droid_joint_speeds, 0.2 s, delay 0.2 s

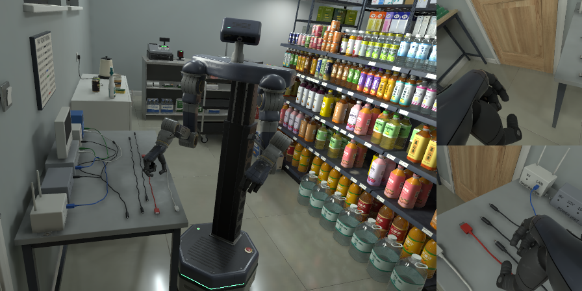R joints -6 4 -6 113 -6 -75 41, 473 -121 93, 13 32 -94, 92 -38 0, 15, tips 17 26 107, 17 69 108, 6 44 74, -10 41 66, -21 40 59. L joints 41 16 -12 113 35 -98 -6, 443 268 153, 1 -34 -94, -100 -1 -1, 12, tips 18 -28 107, 17 -67 108, 6 -43 74, -10 -40 66, -21 -39 60. Torso joints 612. Base. Camera 1456 632 752, -84 -40 -37, -47 88 10

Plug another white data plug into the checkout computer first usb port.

[-0.48, 0.36, -0.31, -0.72, -0.65, -0.17, 1.36, 0.84, 0.000, 0.000, 0.000, 0.000, 0.000, 0.000, 0.000, 0.000, 0.000, 0.000, 0.000, 0.000, 0.000, 0.000, 0.000, 0.00, 0.00, 0.00, 0.00, 0.00, 0.00, 0.00, 0.87, 0.000, 0.000, 0.000, 0.000, 0.000, 0.000, 0.000, 0.000, 0.000, 0.000, 0.000, 0.000, 0.000, 0.000, 0.000, 0.000, 0.000, 0.000, 0.00]
